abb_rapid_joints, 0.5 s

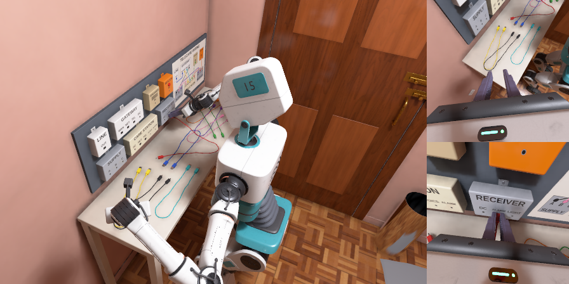R joints -38 136 26 121 44 -38 -81, 590 -268 124, 79 1 -61, 2 -100 0, 12. L joints 99 106 -64 110 -56 95 -35, 328 419 230, 38 -45 -81, -76 -65 0, 31. Torso joints 250. Base. Camera -147 877 1117, 29 -70 -66, -90 -43 6
T_ROB_R: MoveAbsJ [-37.8,136.2,25.8,120.6,43.5,-38.3,-80.9], vmax, fine, tool0;
T_ROB_R: g_MoveTo 11.8;
T_ROB_L: MoveAbsJ [99.3,106.0,-64.2,110.1,-55.6,95.0,-34.7], vmax, fine, tool0;
T_ROB_L: g_MoveTo 31.2;
Set_torso [249.8];
Set_base [0.0,0.0,0.0];

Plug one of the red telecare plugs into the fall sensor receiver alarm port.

T_ROB_R: MoveAbsJ [-38.6,135.4,27.1,120.3,44.2,-39.1,-82.3], vmax, fine, tool0;
T_ROB_R: g_MoveTo 30.8;
Set_base [-0.1,0.0,0.0];
